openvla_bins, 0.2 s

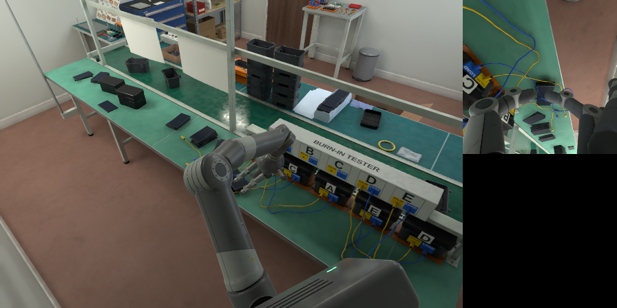R 141 107 1252, -14 59 80, -89 29 -36, 16, tips 0 -20 158, 30 124 157, 0 19 160, -30 125 157. Base. Camera 1868, -3 -74 -68

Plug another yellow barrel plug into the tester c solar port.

120 165 141 128 102 102 27 128 128 128 128 128 128 128 128 128 128 128 128 128 128 128
